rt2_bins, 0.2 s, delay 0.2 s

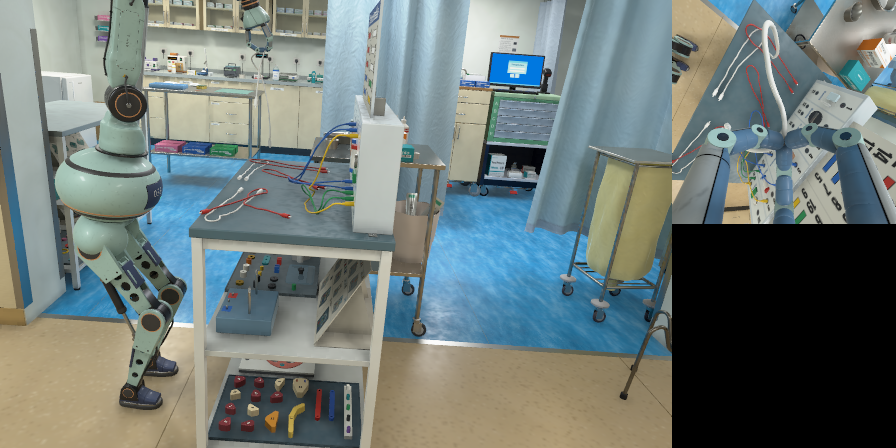R 408 204 1305, 35 16 -92, 93 7 36, 3, tips 0 -9 132, 9 4 132, -8 5 133. Base. Camera 658 -1708 1336, 2 94 -33, 100 0 7

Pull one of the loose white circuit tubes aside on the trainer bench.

0 127 125 136 128 127 127 255 128 128 128 128 128 128 128 128 128 128 128 128
